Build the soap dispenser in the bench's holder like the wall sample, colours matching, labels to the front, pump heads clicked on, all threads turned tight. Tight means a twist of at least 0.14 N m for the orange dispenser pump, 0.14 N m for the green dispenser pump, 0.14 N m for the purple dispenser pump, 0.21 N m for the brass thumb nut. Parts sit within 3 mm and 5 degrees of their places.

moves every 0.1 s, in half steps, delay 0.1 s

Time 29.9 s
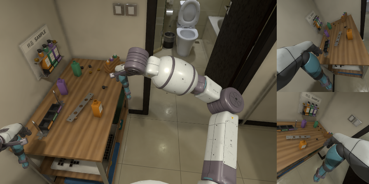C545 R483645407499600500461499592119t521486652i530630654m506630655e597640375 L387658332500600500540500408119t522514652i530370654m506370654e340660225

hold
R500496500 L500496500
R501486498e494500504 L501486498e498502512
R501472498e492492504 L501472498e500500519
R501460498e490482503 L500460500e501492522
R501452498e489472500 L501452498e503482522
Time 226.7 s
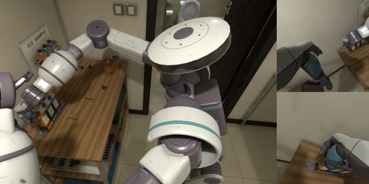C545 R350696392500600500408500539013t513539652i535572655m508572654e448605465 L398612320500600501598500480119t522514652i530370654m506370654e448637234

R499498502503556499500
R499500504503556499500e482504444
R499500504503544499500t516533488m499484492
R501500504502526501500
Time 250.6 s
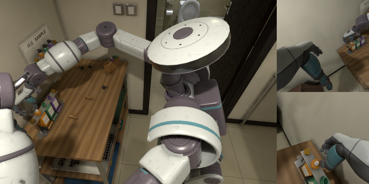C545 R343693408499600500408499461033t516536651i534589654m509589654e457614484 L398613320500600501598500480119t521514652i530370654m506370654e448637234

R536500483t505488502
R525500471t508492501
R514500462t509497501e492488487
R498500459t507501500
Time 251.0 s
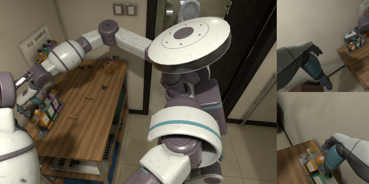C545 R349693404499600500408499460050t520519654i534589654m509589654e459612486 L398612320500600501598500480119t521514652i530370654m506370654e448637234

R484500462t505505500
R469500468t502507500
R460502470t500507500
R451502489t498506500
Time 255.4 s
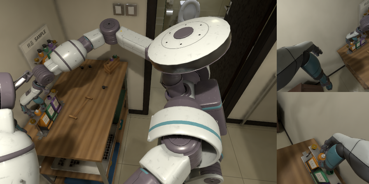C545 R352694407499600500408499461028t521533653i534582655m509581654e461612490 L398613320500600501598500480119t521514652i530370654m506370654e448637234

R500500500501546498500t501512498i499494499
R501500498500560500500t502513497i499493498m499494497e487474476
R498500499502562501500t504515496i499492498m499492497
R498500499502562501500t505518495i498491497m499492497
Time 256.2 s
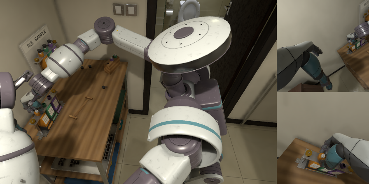C545 R352694407499600499407500538023t516536652i534580654m509578653e454606478 L398612320500600501598500480119t522514652i530370654m506370654e448637234

R497500501503564499500t510522494i498489497
R498498499503562499500m499495499e469496438
R497500497503558499500t512522494i497489497
R495498496503540499500
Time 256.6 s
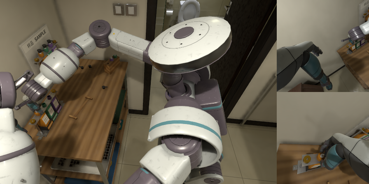C545 R353694408500600500428500569020t515537652i535580654m508573652e450607471 L398612320500600501598500480119t522514652i530370654m506370654e448637234

Rt515522494i497488497m500499500
R494498498500504500500
hold
Rt517522494i498487496
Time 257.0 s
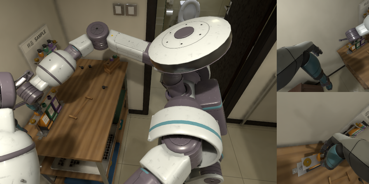C545 R353694408500600500437500577019t514538652i533580655m508573652e448607466 L399612320500600501598500480119t522514652i530370654m506370654e448637234

R493500495t509511498i499494498
Rt499500500i500499500m499500500
Rt500499500i500501500m500501500
hold
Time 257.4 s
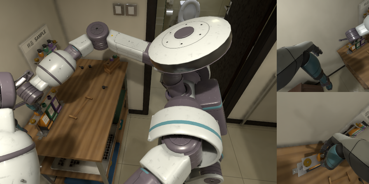C545 R352694408500600500437499577021t512536652i533581655m508573652e448607465 L398612320500600501598500480119t521514652i530370654m506370654e448637234

Rt503500500i500501500m501502500
Rt503500500i500502500m500502500
Rt503496500i500505500m500506500
Rt507492500i500508500m500513501
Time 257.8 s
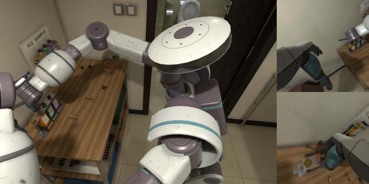C545 R352694408500600500437499578025t512534652i533583655m508576652e448607465 L398612320500600501598500480119t522514652i530370654m506370654e448637234

Rt509491501i500506500m501514502
Rt507495501i500503500m501508502
Rt503499501
hold
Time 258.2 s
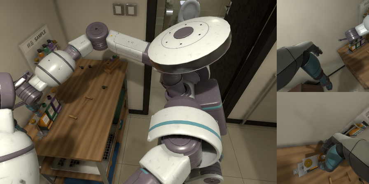C545 R352694408500600500437500577043t521526654i533589655m509589654e448607465 L398612320500600501598500480119t522514652i530370654m506370654e448637234

Rt500501500
Rt500501500
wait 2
R503500499t500504500i500496500m500497500
R503502499t500506500i500495500m500495500
Ri500495500m500495500
Rt500505500i500495500m500495500
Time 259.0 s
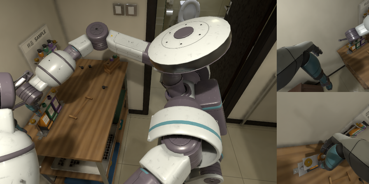C545 R352694407500600500437500577035t521531653i533585655m509586654e448607465 L398612320500600501598500480119t521514652i530370654m506370654e448637234

Rt500500499i500495500m500495500
Rt500499500i500495500m500495500
R500500500i500499500m500495500
R500500500500502500500m500495500
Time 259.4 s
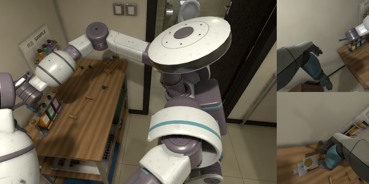C545 R352694407500600500437500577029t521530653i534580655m509580655e448607465 L398613320500600501598500480119t521514652i530370654m506370654e448637234

R501500498500516500500m500495500
R501500498500530500500t500506499i500497499m500499499
R499500497500538500500t501513497i499493498m500497498e483506460
R500500500502540501500t502520495i499491498m499494497
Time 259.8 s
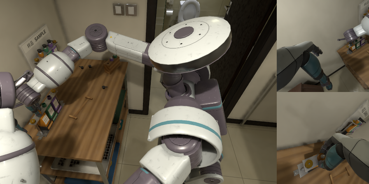C545 R353694407500600500448500585027t521531653i534580654m509577655e447608463 L398612320500600501598500480119t522514652i530370654m506370654e448637234

R500498500502540501500t503523494i499489497m499490496
R500500500501538498500t505523494i498488497
R500498500501526498500t506523494m500488495
Rt508523494i498488497
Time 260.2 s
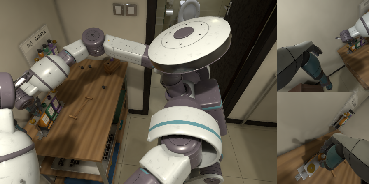C545 R352694407500600500472500596023t517534653i534579654m509577654e444610455 L398612320500600501598500480119t522514652i530370654m506370654e448637234

Rt509523494
R500500500
hold
Rt510523493
hold
R498500499t511523493i497488496
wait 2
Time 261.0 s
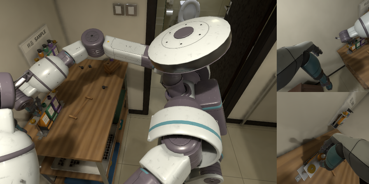C545 R352694407500600500473500596023t517534652i535578655m509577654e443611454 L398612320500600501598500480119t521514652i530370654m506370654e448637234

Rt512523494
hold
hold
Rt506512498i498494498m499494498
Rt499500500i500499500m500501500
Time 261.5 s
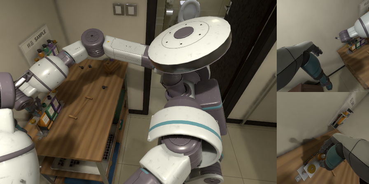C545 R352694407500600500473500596023t518534653i535578655m509577654e443611454 L398612320500600501598500480119t521514652i530370654m506370654e448637234

Ri500501500
Rt500500499
Rt501500500i500501500m500501500
Rt501499500i500501500m500501500
Rt501496500i500505500m500506500
Rt503492500i499511499m500512499
Rt503494501i499508500m500510500
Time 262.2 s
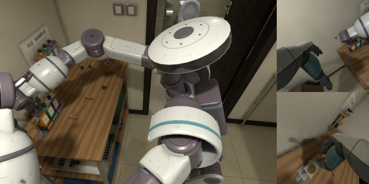C545 R352694407500600500474500596033t518529653i535583655m509582654e443611454 L398612320500600501598500480119t522514652i530370654m506370654e448637234

Rt503498500m500505500
Rt502501500
Rt501502500
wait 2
R500470500t500499500m500501500e504478501
R499442502t500499500e507466505
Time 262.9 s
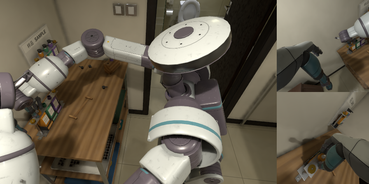C545 R352694407500600500474500596043t521526653i534590655m509590654e443611454 L398613320500600501598500480119t522514652i530370654m506370654e448637234

R504422508e512454513
R511432517500496500500e516458525
R521448535500492500500e523462547
R528462553500488500500i499501500e531470567
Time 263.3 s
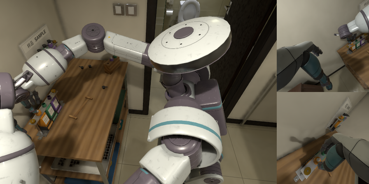C545 R353682408500600500473500596044t521526653i534590655m509591654e445604456 L398613319500600501598500480119t521514652i530370654m506370654e448637234

R540480572501482498500e546472591
R548486585498478499500e556474603
R558498598498476499500e568480616
R562506603498476499500e576492619
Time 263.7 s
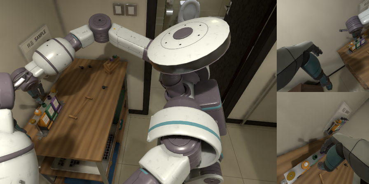C545 R360676421500600501462499592044t521525653i533590655m509591654e453597472 L398612319500600501598500480119t521514652i530370654m506370654e448637234

R564504606501474498500e584492615
R564508606501474498500e591502614
R562504605498474499500e597502608
R561508607498474499500e603510603
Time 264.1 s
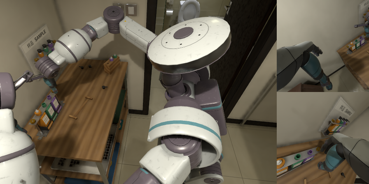C545 R373677442499600501446499584045t521526653i533591655m509591654e470596496 L398612320500600501598501480119t521514652i530370654m506370654e448637234

R561504607498474499500e606510594
R564506606500474500500e614516590
R564506606500474500500e617522583
R562504605500474500500e623522577
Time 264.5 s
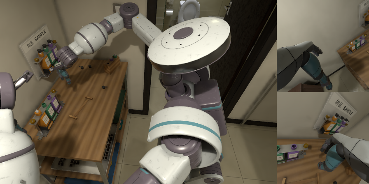C545 R385679463500600500431499573045t521526653i533591655m509591654e491598515 L398613320500600501598500480119t521514652i530370654m506370654e448637234

R562506605498474499500e626530569
R562508605498474499500e627536561
R559504607498474499500e628538553
R562506605500474500500e627538544
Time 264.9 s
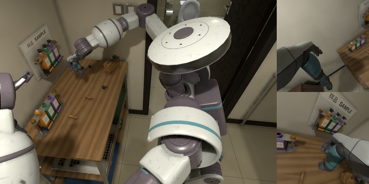C545 R397680485500600500419500559045t521526653i533591655m509591654e516604530 L398613320500600501598500480119t521514652i530370654m506370654e448637234

R562508605500474500500e624540534 Le500498500
R562506605500474500500e620542527
R562510605498474499500e615544518
R559500607500474500500
